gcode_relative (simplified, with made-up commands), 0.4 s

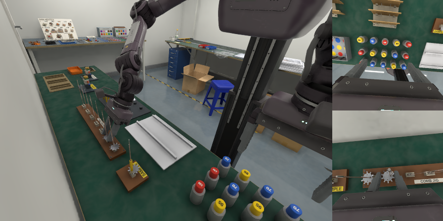R 546 -211 40, 53 0 -85, 0 -100 0, 35. L 406 239 216, 0 0 -100, 0 -100 0, 110. Base. Camera 673 229 430, -57 -61 -54, -75 65 6

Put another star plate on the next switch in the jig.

T1 G91 G1 X0.1 Y-0.2 Z-4.2 A0.0 B0.0 C0.0 S50.3
